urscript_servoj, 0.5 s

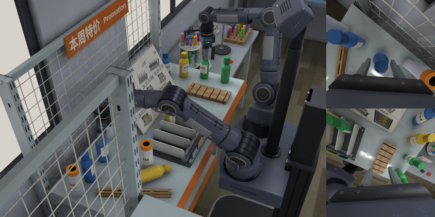R joints 10 10 3 89 -21 80 -34, 425 -341 273, 0 0 -100, 51 -86 0, 45. L joints -2 53 -12 48 -17 68 32, 675 298 146, 17 11 -98, 54 -84 -1, 58. Torso joints 541. Base. Camera -113 1234 1278, 35 -69 -64, -90 -43 -2
servoj([0.1703, 0.1676, 0.0596, 1.5498, -0.3614, 1.3949, -0.5907]) # right
rq_move(150) # right
servoj([-0.0387, 0.9324, -0.2048, 0.8440, -0.3028, 1.1781, 0.5606]) # left
rq_move(120) # left
set_torso([0.541])
set_base([0.000, 0.000, 0.0000])

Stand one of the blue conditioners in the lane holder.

servoj([-0.0352, 0.9286, -0.2013, 0.8471, -0.2983, 1.1738, 0.5582]) # left
rq_move(255) # left
